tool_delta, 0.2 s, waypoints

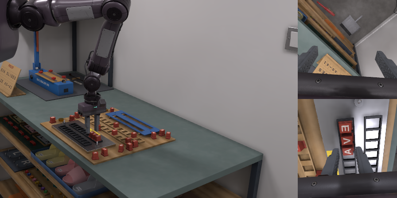R -205 623 1478, 1 100 0, -77 1 -63, 31. L -894 319 1827, 0 100 0, -99 0 13, 110. Base. Camera 683, 2 31 95, 100 -5 0

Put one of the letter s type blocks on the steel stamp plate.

R511498485500500493500 L500501500500500500500 B500500500
